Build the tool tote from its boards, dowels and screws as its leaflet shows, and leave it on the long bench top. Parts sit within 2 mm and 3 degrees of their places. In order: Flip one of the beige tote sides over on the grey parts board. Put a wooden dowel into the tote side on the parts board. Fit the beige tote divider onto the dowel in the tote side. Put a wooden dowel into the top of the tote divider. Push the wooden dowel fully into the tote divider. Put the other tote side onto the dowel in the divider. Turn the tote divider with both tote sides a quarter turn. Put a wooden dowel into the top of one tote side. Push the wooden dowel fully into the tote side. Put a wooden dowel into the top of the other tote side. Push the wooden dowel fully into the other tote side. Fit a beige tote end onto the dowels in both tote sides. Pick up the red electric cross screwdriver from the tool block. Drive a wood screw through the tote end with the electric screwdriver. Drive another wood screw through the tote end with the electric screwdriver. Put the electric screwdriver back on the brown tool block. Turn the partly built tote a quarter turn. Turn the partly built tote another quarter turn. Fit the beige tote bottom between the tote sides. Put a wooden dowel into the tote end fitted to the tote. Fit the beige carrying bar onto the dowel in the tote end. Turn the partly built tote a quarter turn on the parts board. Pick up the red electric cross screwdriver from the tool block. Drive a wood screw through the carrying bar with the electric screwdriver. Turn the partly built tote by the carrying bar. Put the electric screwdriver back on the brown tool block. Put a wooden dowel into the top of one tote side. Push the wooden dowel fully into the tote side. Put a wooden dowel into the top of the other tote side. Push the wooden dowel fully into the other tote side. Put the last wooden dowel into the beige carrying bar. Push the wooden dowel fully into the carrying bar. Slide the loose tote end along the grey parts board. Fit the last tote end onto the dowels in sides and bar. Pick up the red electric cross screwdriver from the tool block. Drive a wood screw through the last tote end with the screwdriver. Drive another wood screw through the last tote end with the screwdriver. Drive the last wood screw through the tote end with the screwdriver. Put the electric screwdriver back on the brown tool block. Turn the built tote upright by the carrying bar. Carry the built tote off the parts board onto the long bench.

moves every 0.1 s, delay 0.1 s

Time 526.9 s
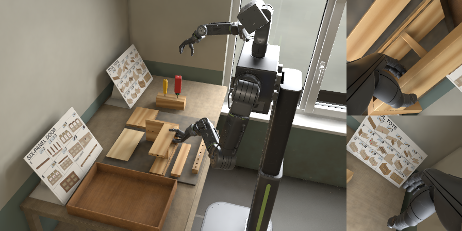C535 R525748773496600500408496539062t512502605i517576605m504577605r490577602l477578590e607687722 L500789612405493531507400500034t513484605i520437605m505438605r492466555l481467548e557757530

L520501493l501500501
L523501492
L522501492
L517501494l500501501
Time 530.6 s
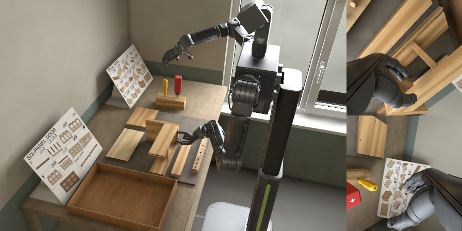C535 R501740725501575567408527472062t512502605i517576605m504577605r490577602l477578590e592684722 L510790609405493531507400500034t513484604i520437605m505438605r492466556l482467550e562757526

B485485531
B479479544
B474474555
L502499501 B470470565
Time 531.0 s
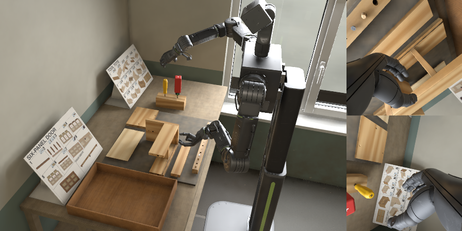C535 R498740721498574567410527466062t512502605i517576605m504577605r490577602l477578590e588684724 L514790605403493525507400500034t513484604i520437605m505438605r492466556l482467550e574757526

B467466572
B465463577
B464461580
B464461580
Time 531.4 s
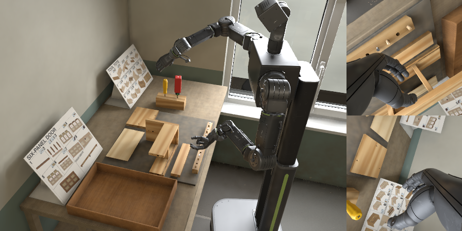C535 R490740705483575565419527448062t512502605i517576605m504577605r490577602l477578590e578684727 L531790596400493503507400502034t513484604i520437605m505438605r492466556l482467550e604757531

B464463579
B466465574
B469468568
B473472558
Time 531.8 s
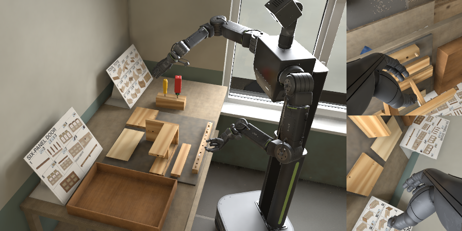C535 R485740689469575559433527431062t512502605i517576605m504577605r490577602l477578590e566684729 L549789591402493481506400504034t513484604i520437605m505438605r492466556l482467550e635757543

B478478548
B484483536
B489489524
hold
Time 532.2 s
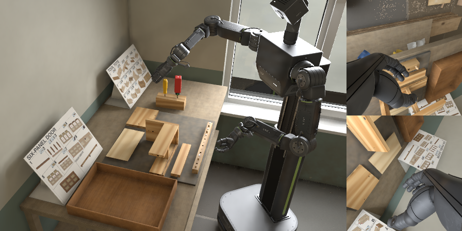C535 R484740677461575554443527422062t512502605i517576605m504577605r490577602l477578590e558684728 L562789590406493467506400505034t513484604i520437605m505438605r492466556l482467550e653757555

hold
hold
hold
hold
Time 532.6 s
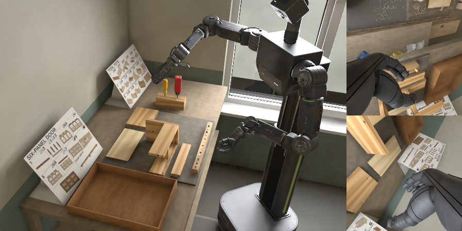C535 R484740675460575553445527421062t512502605i517576605m504577605r490577602l477578590e557684728 L563790589406493465505400504034t513484604i520437605m505438605r492466556l482467550e655757556

hold
hold
hold
hold
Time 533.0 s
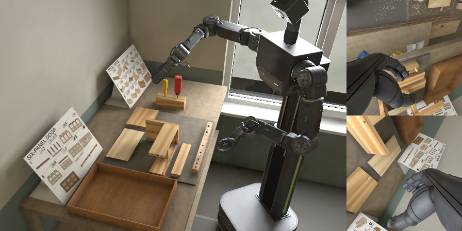C535 R484740675460575553445527421062t512502605i517576605m504577605r490577602l477578590e558684728 L563790589406493465505400505034t513484604i520437605m505438605r492466556l482467550e655757557

hold
hold
hold
hold
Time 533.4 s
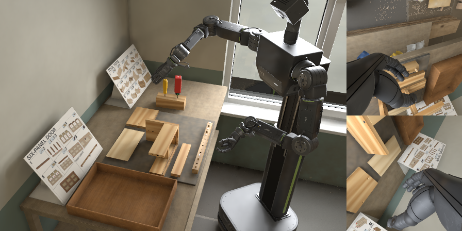C535 R484740675460575553445527421062t512502605i517576605m504577605r490577602l477578590e557684728 L563790589406493465505400505034t513484604i520437605m505438605r492466556l482467550e655757557

R502501499 L501502500
R501506499e499507499 L501506499e499507500
R501512499e499513499 L501512499e500513500
R501517499e500520500 L501518499e500520499
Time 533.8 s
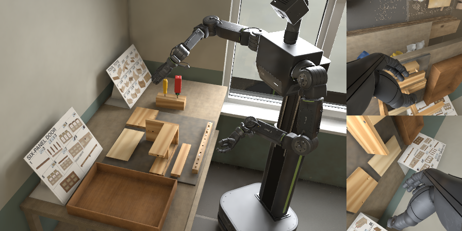C535 R484741675460575553445527421062t512502605i517576605m504577605r490577602l477578590e557684728 L563790589406493465506400505034t513484604i520437605m505438605r492466556l482467550e655757557

R502522499e500523500 L501523500e500523500
R502527500e499526499 L502528500e499525500
R502531500e499527499 L502531500e499526501
R501529500e499527499 L501529499e500526501
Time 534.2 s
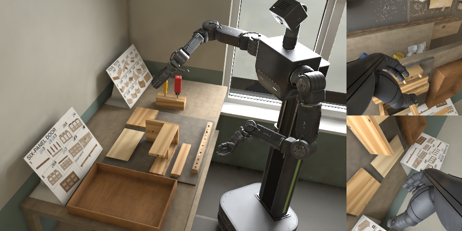C535 R484749675460575553445527421062t512502605i517576605m504577605r490577602l477578590e557692728 L563798589406493465505400505034t513484604i520437605m505438605r492466556l482467550e655765557

R501526499e499527499 L501527499e500526501
R501524499e499526499 L501525499e500526500
R502524499e500526500 L501526500e499526500
R502524499e500526500 L501524500e499526500
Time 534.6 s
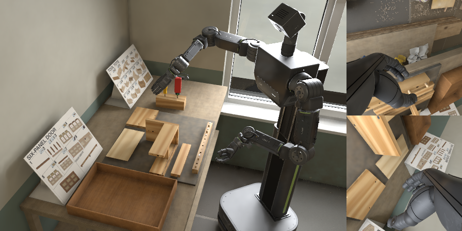C535 R484759675460575553445527421062t512502605i517576605m504577605r490577602l477578590e557701728 L563808589406493465506400505034t513484604i520437605m505438605r492466556l482467550e655774557

R502525499e500526500 L501525500e499526500
R501524500e500526500 L501524499e500526500
R501525500e500526499 L501526499e500526500
R501524500e500526500 L501525499e500526500
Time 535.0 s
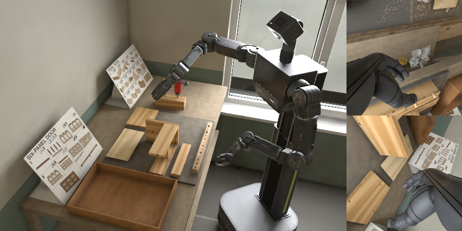C535 R484768675460575553445527421062t512502605i517576605m504577605r490577602l477578590e557710728 L563817589406493465506400505034t513484604i520437605m505438605r492466556l482467550e655783557

R502525499e499526499 L502526500e499526500
R502524499e499526499 L502525500e499526500
R502525499e499526499 L501526500e499526500
R501525499e499526499 L501526499e499526500
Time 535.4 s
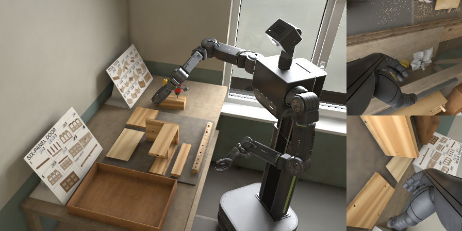C535 R484777675460575553445527421062t512502605i517576605m504577605r490577602l477578590e557719728 L563826589406493465505400505034t513484604i520437605m505438605r492466556l482467550e655792557

R501526500e499526499 L501526499e500526500
R501525500e500526500 L501525499e500526500
R502524500e500526500 L501524500e500526500
R502524499e500526500 L501525500e499526500
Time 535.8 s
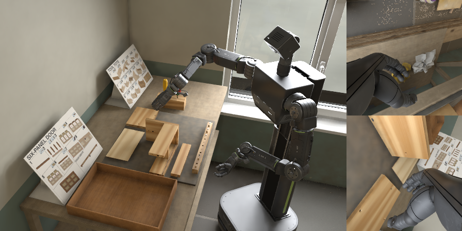C535 R484785675460575553445527421062t512502605i517576605m504577605r490577602l477578590e557728728 L563834589406493465505400505034t513484604i520437605m505438605r492466556l482467550e655800557

R501524499e499526499 L501525500e499526500
R501525499e499526499 L501526499e500526500
R501524499e500526499 L501525499e500526500
R502523500e500525500 L501524499e500526500
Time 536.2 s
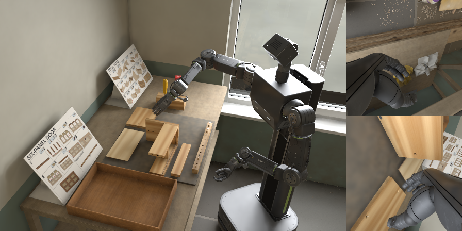C535 R484794675460575553445527421062t512502605i517576605m504577605r490577602l477578590e557737728 L563844589406493465506400505034t513484604i520437605m505438605r492466556l482467550e655809557

R502519500e500524500 L501520500e500526499
R501515500e500520500 L501515500e500522499
R501509499e500513500 L501509500e500514499
hold
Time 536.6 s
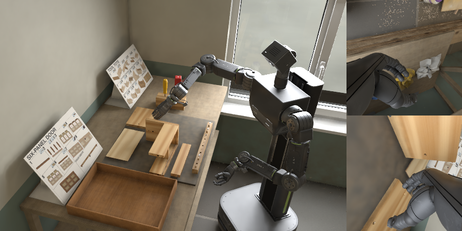C535 R484802675460575553445527421062t512502605i517576605m504577605r490577602l477578590e557745728 L563851589406493466505400505034t513484604i520437605m505438605r492466556l482467550e655818557

hold
hold
Ri500501500
Rt500497500i501504500m500501500r500495500l500499500
Rt500493500i502508500m501506500r500477494l501487503
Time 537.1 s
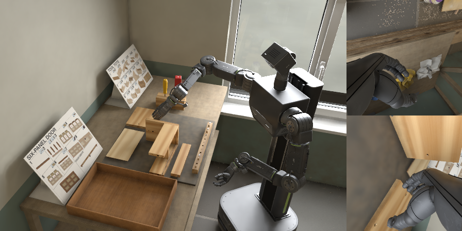C535 R484803675460575553445527421063t512502605i517577605m504577605r490577602l477578590e557746728 L563852589406493466505400505034t513484604i520437605m505438605r492466556l482467550e655820557

Rt500490499i502510499m501510500r501460475l504464495
Rt500491499i502508499m502511500r502465460l506456474
Rm501507500r502482462l504471459
Ri500502500r501496479l501492467
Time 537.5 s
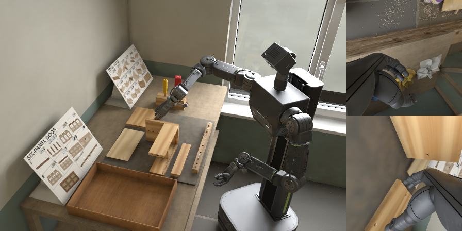C535 R484803675460575553445527421081t512491604i520588604m505588605r491535569l482534575e557746728 L563852589406493466505400505034t513484604i520437605m505438605r492466556l482467550e655820557

Rl499501484
Rr500500498l500501496
Rl500500498
R503498498501499500500t500509501i500495501m500495500
R507496495502498501500t500515501i500490501m500490500
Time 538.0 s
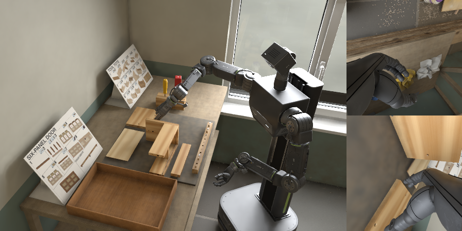C535 R484803675460575553445527421081t512490603i520589604m505589605r492534556l482533551e557746728 L563852589406493466505400505034t513484604i520437605m505438605r492466556l482467550e655820557

R515493489505495501500t500515501i500488500m500488500
R524490482509492502500t500512500m500488500
R532486476512488503500t500512500i500492499m500488500
R538483471515486503500t500507500i500489500m500488500
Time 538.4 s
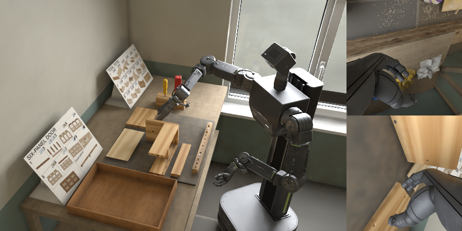C535 R487802673458572554447529420060t512505605i519576606m505578605r492534556l482533550e557746728 L563852589406493465505400505034t513484604i520437605m505438605r492466556l482467550e655820557

R541482469516485503500t500506500i500489500m500490500
R543481468517484503500i500495500m500495500
R543481467516484504500e486483481
R543481467516484504500t502520495i499491498m500491497r500500498l501501499e483470473
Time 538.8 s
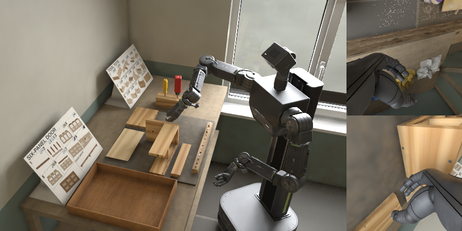C535 R501795662444559558461543419037t512515605i520564605m505564605r492534556l482533550e555744725 L563852589406493465505400505034t513484604i520437605m505438605r492466556l482467550e655820557

R543482466516484503500t500503500i500498500m500498500r500500499l501500500e482450463
R542482467517484503500t500497501m500501501e484438452
R538484468518484503500i501503501m500504501r500500501l500500501e488435444
R531486468518485503500e492442439
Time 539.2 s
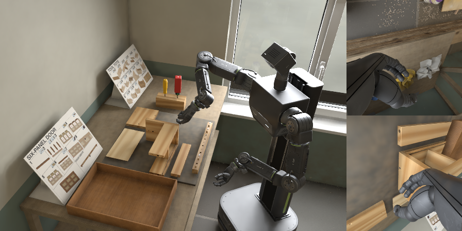C535 R514789650430546555475557421028t513521604i519561605m505561605r492534555l483533550e549731714 L563852589406493465506400505034t513484604i520437605m505438605r492466556l482467550e655820557

R520490465517485503500t500498500e497449435
R508495462516485503500e501456432
R498500460516484503500e506463431
R492502459517484503500e506475437
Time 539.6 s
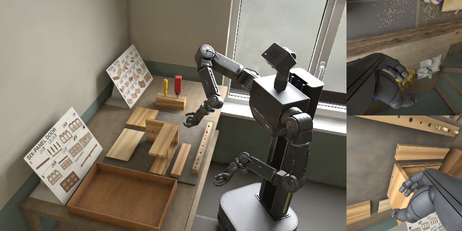C535 R522785638419532549486571431034t513517605i520562605m505563605r492534556l482533550e547712692 L563852589406493465506400505034t513484604i520437605m505438605r492466556l482467550e655820557

R490503459516484504500e505488445
R489503459516484504500
R489503459516484504500
R489503459516483503500e500509464
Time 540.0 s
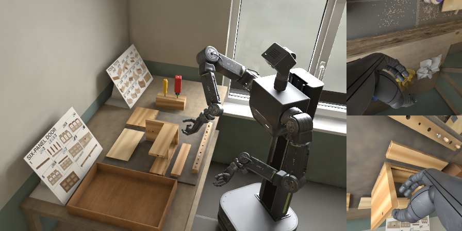C535 R518785624410519538494583445034t513516605i520562605m505563605r492534556l482533550e549706672 L563852589406493465506400504034t513484604i520437605m505438605r492466556l482467550e655820557

R489503459516483503500e500511467
R489503459516483503500e497517472
R488503459516484504500e497519474
R488503459516484504500e497521475
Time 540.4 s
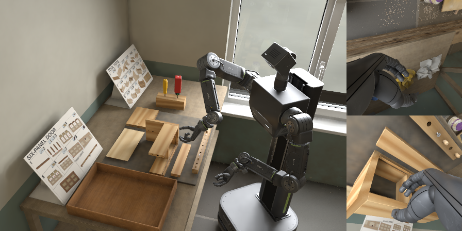C535 R513786609403510523500593462034t513516605i520562605m505563605r492534556l482533550e549709660 L563852589406493465505400504034t513484604i520437605m505438605r492466556l482467550e655820557

R488503459516483504500e497522477
R488502459516483504500e499520477
R487502461515484503500e500520479
R485502463515485503500e499522482
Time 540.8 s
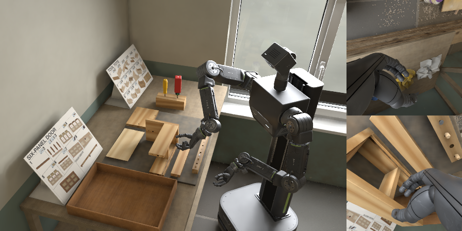C535 R508787594400503505502598481034t513516605i520562605m505563605r492534556l482533550e548716651 L563852589406493465505400504034t513484604i520437605m505438605r492466556l482467550e655820557

R482501467513487503500e498523486
R479501474510489503500e495525492
R478500483506493502500e494523497
R481500492503496501500e494518502
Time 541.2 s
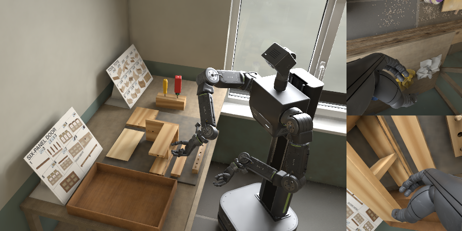C535 R502788581401500490501600498034t513516605i520562605m505563605r492534556l482533550e547724645 L563852589406493465505400504034t513484604i520437605m505438605r492466556l482467550e655820557

R486499497e495513503
R492499500
hold
hold
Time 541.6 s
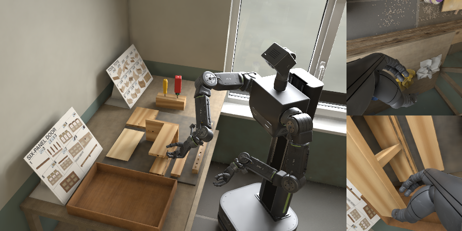C535 R497788579401500487500600501034t513516605i520562605m505563605r492534556l482533550e546729646 L563852589406493465505400504034t513484604i520437605m505438605r492466556l482467550e655820557

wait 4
R501500502
hold
hold
hold
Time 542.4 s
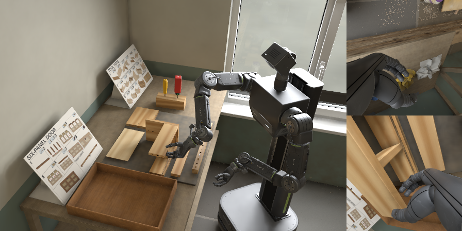C535 R496788579401500486500600501034t513516605i520562605m505563605r492534556l482533550e545729646 L563852589406493465506400504034t513484604i520437605m505438605r492466556l482467550e655820557

R498499500
R494499499
R488499498e498508502
R484500498e496514504
R480500498499500500500e496515503
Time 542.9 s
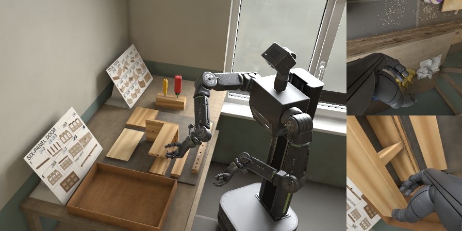C535 R495788578401500486500600501034t513516605i520562605m505563605r492534556l482533550e545730646 L563852589406493465506400504034t513484604i520437605m505438605r492466556l482467550e655820557

R480500498e498512499
R483500498e499510498
R489499498e499509500
Re498509501
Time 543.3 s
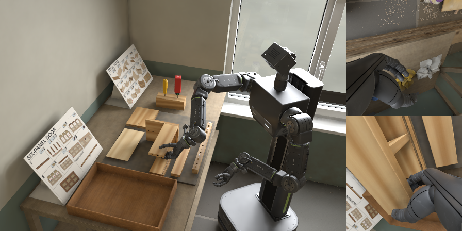C535 R487788578401500487500600500034t513516605i520562605m505563605r492534556l482533550e544734646 L563852589406493465505400504034t513484604i520437605m505438605r492466556l482467550e655820557

R498500501
hold
hold
hold
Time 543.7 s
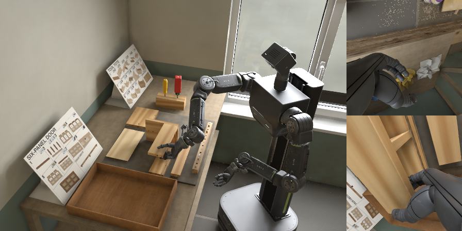C535 R486788577401500486500600500034t513516605i520562605m505563605r492534556l482533550e544736647 L563852589406493465506400504034t513484604i520437605m505438605r492466556l482467550e655819557

Rt500506500i500495500m500496500
hold
Rt500506500i500495500m500496500
Rt500505500i500495500m500496500
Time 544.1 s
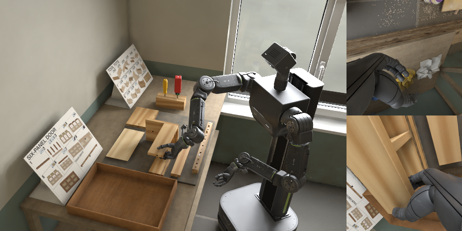C535 R486788577401500486500600500027t513520605i520559605m505560605r492534556l482533550e544736647 L563852589406493465506400504034t513484604i520437605m505438605r492466556l482467550e655819557

Rt500505500i500495500m500496500
Rt500505500i500495500m500496500
Rt500500499i500495500m500496500
Ri500495500m500496500
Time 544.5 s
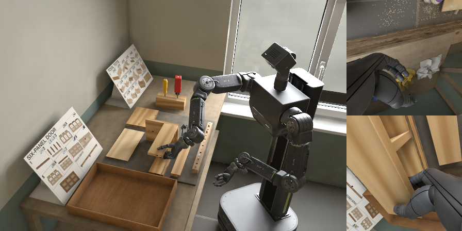C535 R486788577401500486500600500017t513524605i520553605m505555605r492534556l482533550e544736647 L563852589406493465506400504034t513484604i520437605m505438605r492466556l482467550e655819557

Ri500495500m500495500
Ri500499500m500495500
Rm500495500
Rt501509498i499493498m500496498
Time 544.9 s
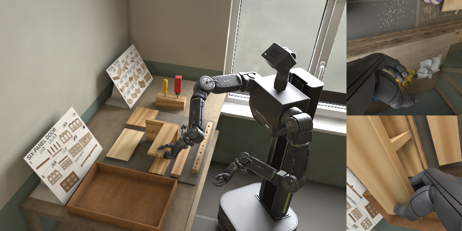C535 R486789577401500486500600500014t513523604i520550606m505550605r492534556l482533550e544736647 L563852589406493465505400504034t513484604i520437605m505438605r492466556l482467550e655819557

R501498500t503530488i497482493m499487493r500500498l500500498
Rt507544472i494474486m498479485
Rt508547466i492473484m498476484r500500497l501500498
Rt508547465i490472483m498476483l501500498
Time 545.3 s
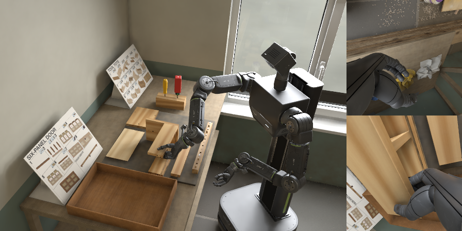C535 R486788577401500486500600500010t513526604i524548606m505548605r492534554l482533549e544736647 L563852589406493465506400504034t513484604i520437605m505438605r492466556l482467550e655819557

Rt508546466i492471483r500500498
Ri492470482r500500498l500500498
Rr500500498l500500498
hold
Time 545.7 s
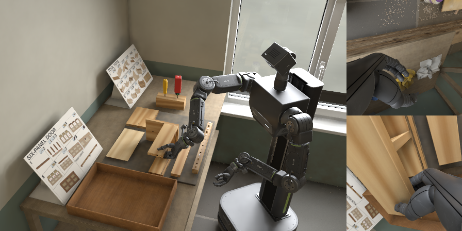C535 R486788577401500487500600500009t513527604i521548606m505548605r492534552l483533547e544736647 L563852589406493465505400504034t513484604i520437605m505438605r492466556l482467550e655819557

R501499501r500500498l500500498
hold
hold
Rr500501498l500501499
